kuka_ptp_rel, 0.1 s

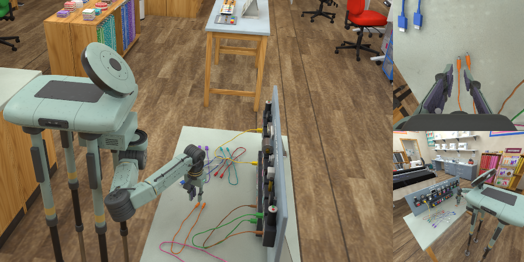R joints 87 93 -70 139 110 -92 -14, 522 -59 66, 5 13 -99, 93 -37 -1, 24. Torso joints 582. Base. Camera 672 -1475 1259, -10 85 -52, 99 13 3

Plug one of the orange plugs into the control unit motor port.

PTP_REL {A1 0.14, A2 -0.08, A3 -0.06, A4 0.06, A5 -0.07, A6 -0.01, A7 -0.11}
